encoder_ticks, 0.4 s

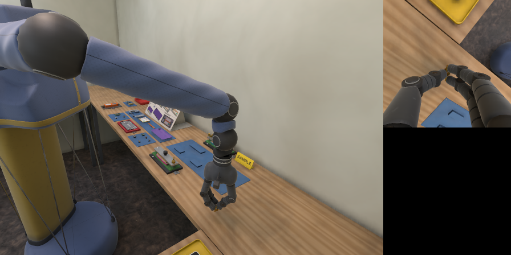R joints 97 30 -120 74 -66 13 -34, 922 -281 870, 0 1 -100, -98 19 0, 0, tips 0 -12 176, 15 9 178, -15 8 178. Torso joints 740. Base. Camera 906 -871 1422, -14 90 -41, 98 17 5
3156,2389,681,2890,1302,2197,1662,0,0,-12,176,15,9,178,-15,8,178,740,0,0,2048

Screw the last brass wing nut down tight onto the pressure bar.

3192,2395,705,3002,1269,2180,1748,0,0,2,170,15,-1,173,-15,-3,173,741,0,0,2048
